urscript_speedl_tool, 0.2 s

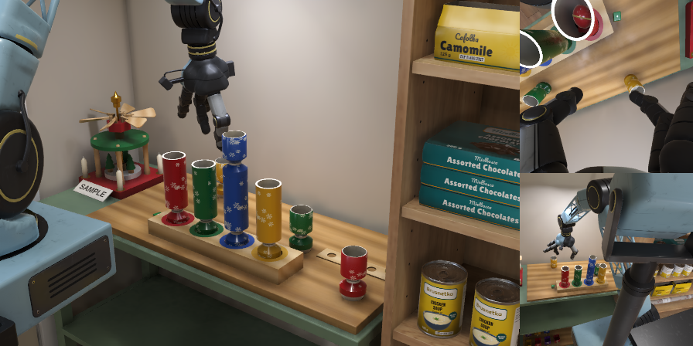R -110 492 1449, 8 99 8, -40 -4 91, 79, tips 0 -52 176, 30 125 157, 0 50 178, -30 125 157. Camera 717, 0 38 93, 100 1 0

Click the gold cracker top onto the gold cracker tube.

speedl(in_tool([-0.122, 0.207, 0.107, -0.12, 0.24, -0.46]), a=5)
rq_move(121)
set_thumb([0.000, 0.000, 0.000])
set_index([0.000, 0.000, 0.000])
set_middle([0.000, 0.000, 0.000])
set_ring([0.000, 0.000, 0.000])
